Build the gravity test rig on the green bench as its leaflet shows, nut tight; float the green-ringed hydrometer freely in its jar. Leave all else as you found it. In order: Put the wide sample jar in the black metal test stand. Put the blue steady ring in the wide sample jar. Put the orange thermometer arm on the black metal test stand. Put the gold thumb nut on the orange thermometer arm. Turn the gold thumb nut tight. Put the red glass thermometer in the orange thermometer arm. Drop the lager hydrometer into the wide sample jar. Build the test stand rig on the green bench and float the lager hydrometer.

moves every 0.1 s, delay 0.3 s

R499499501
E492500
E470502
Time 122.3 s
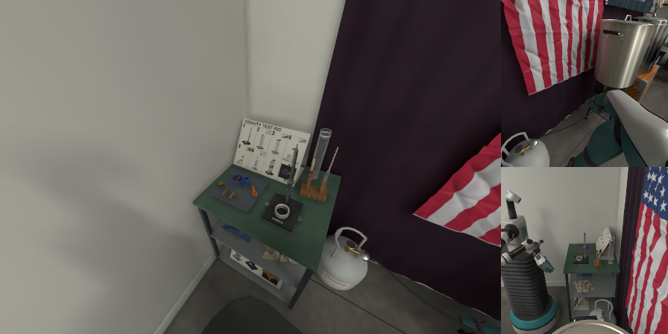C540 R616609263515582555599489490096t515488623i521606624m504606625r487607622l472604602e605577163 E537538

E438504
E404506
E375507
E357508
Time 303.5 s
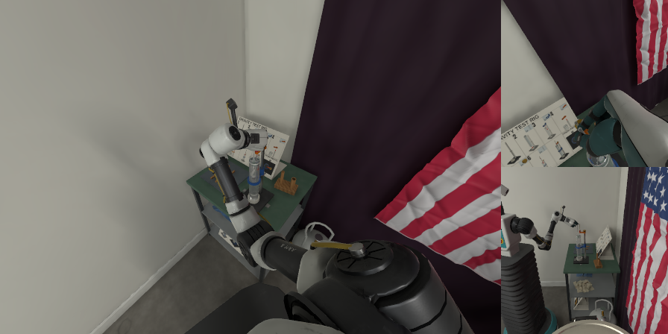C542 R505596397491557582600503509000t515536624i517552626m507544565r490542557l479541552e506620300 E467542

R500524499
R500521499
R500518498
R499516498
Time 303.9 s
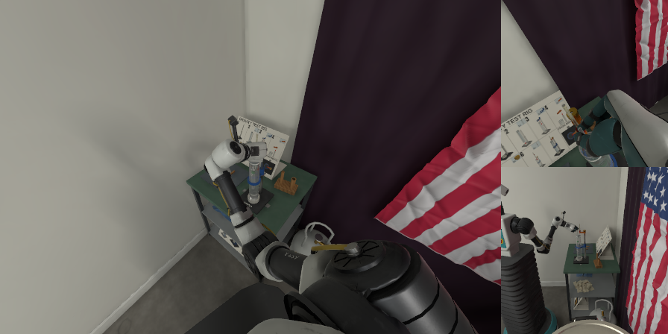C542 R505608397491557582600503509000t515536624i517552626m507544565r490542557l479541552e509625295 E467542

R499513498
R500508498
R500505499
R500503499
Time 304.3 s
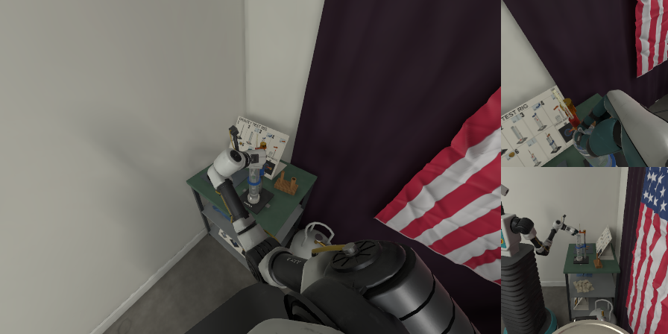C542 R505615397491557582600503509000t515536624i517552626m507544565r490542557l479541552e511627292 E467542

hold
R499500498
hold
hold
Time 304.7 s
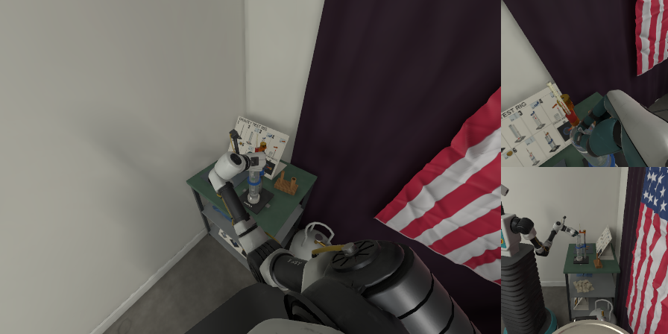C542 R505617397491557582600503509000t515536624i517552626m507544565r490542557l479541552e512627292 E467542

hold
Rt500503499i500498499
Rt499500500i500499500
Rt500498500i500502500
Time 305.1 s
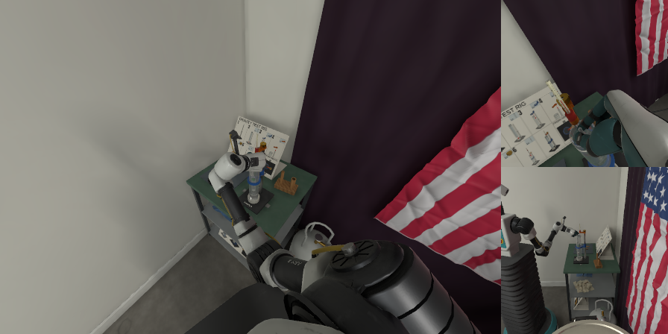C542 R505617397491557582600503509000t515536624i517552626m507544565r490542557l479541552e512627291 E467542

Rt500496500i499504500
Rt501494500i499511500m500500502r500500502l500499502
Rt500496500i499508500m500499505l500498503
Rt500501500m500500504r500498506l501498503
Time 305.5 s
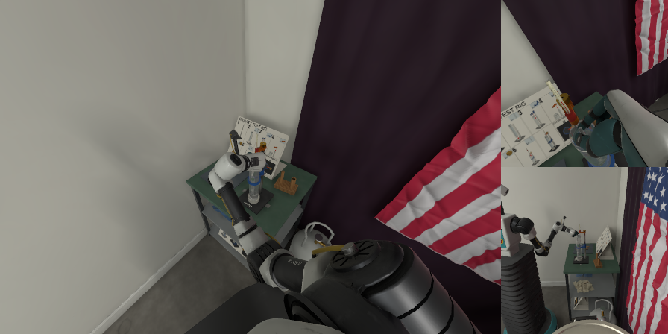C542 R505617397491557582600503509000t515534624i516553626m507544565r490542557l479541552e512627291 E467542

Rm500501504l501498503
Ri500499500m500501503r500499504l501499503
Rt500501500i500499500r500500502l500500502
Rm500500502r500500502l500500502
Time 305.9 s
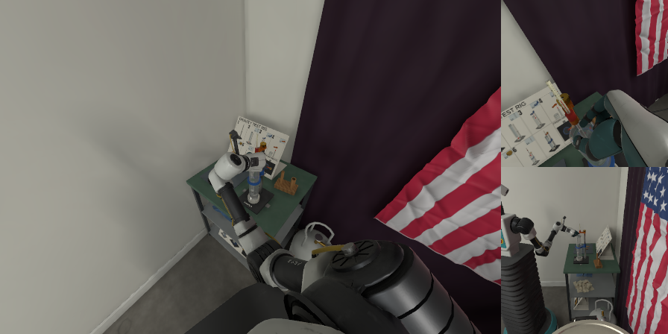C542 R505617397491557582600503509006t515532624i516561626m507544569r490540562l479539555e512627291 E467542

Rm500500502r500500502
Rl500500502
hold
Rm499499501
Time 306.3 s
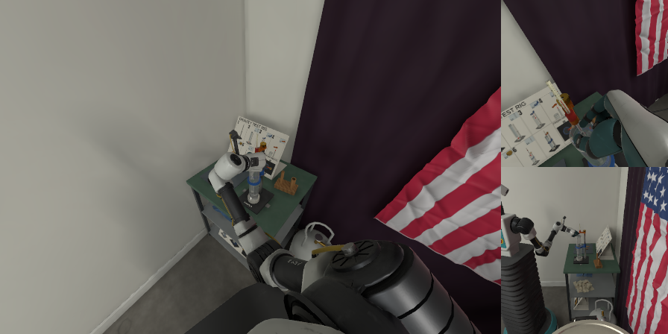C542 R505617397491557582600503509004t515533624i516561626m507544572r490540565l479538558e512627291 E467542

hold
hold
hold
hold
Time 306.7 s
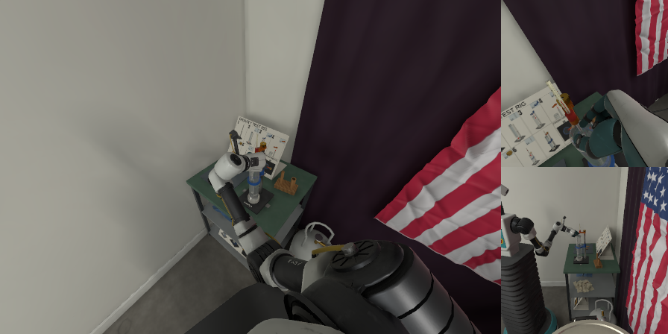C542 R505617397491557582600503509004t515533624i516560626m506544574r490540566l478539559e512627291 E467542

hold
R500495495
R502491491
R506488485
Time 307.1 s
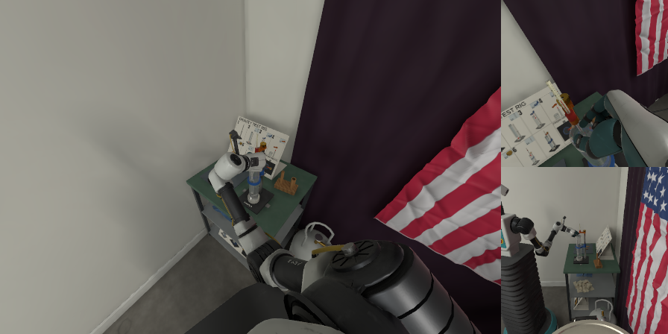C542 R505617397491557582600503509004t515533624i516560626m506544574r490540566l478539560e512627291 E467542

R511487482
R519490481
R525493483
R521496488
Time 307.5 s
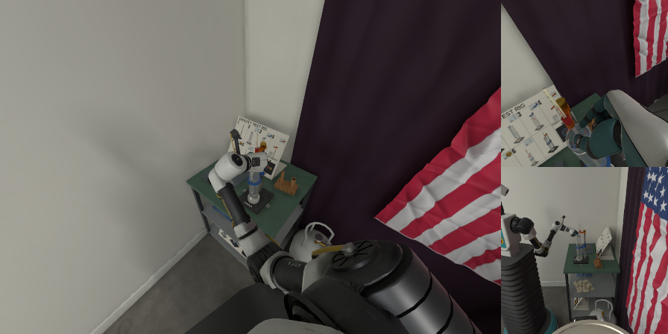C542 R508613391491557582600504509004t515533624i516560626m506544574r490540566l478539560e513629289 E467542

R514497492
R506498495
hold
hold
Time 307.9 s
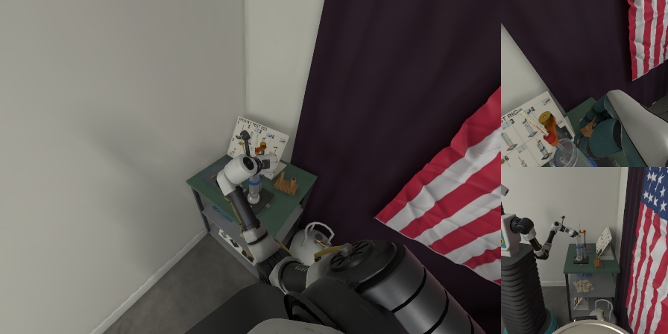C542 R515612387491557582600504509004t515533624i516560626m506544574r490540566l478539560e520631287 E467542

hold
hold
hold
hold
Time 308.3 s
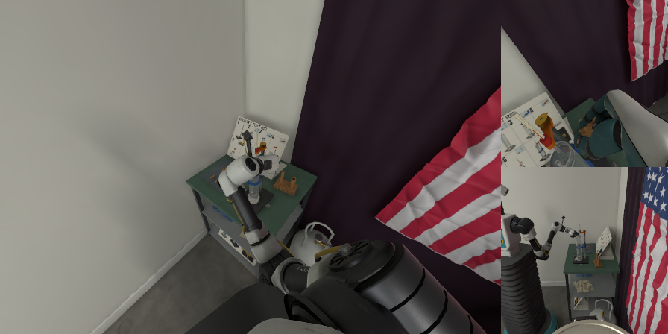C542 R516612386491557582600503509004t515533624i516560626m506544574r490540566l478539560e520632286 E467542

hold
R495498501499501500500t500505500i501494500
R490497502499502500500
R481497505498503499500t500505500i501494500
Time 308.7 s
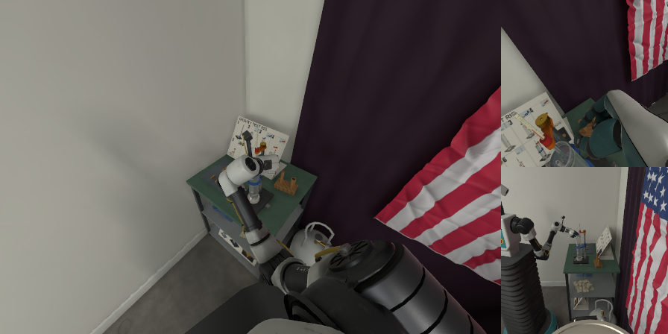C542 R516612387491557582600503509004t515533624i516560626m506544574r490540566l478539560e520631287 E467542

R472497507496504499500t500505500i500494499
R464496508495505498500t500505500
R462497506495505498500
R472503504497503498500t500505498i501494498
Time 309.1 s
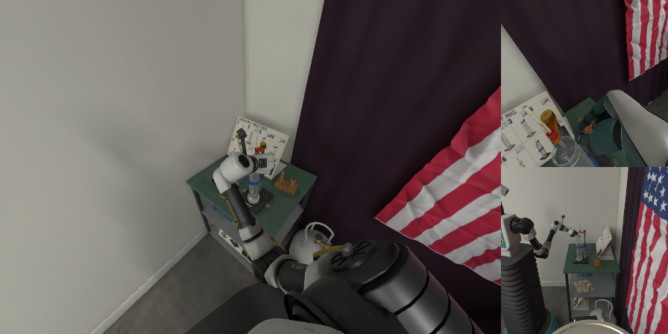C542 R507611389496561579600503504000t515539625i516553626m506543574r490540566l478539560e511628290 E467542

R488510503m501500497r500500497l501501498
R499512502l501500497
R503509502500500500500m500500497r500500497l501500497
R502504500m500500497r500500497l500500498
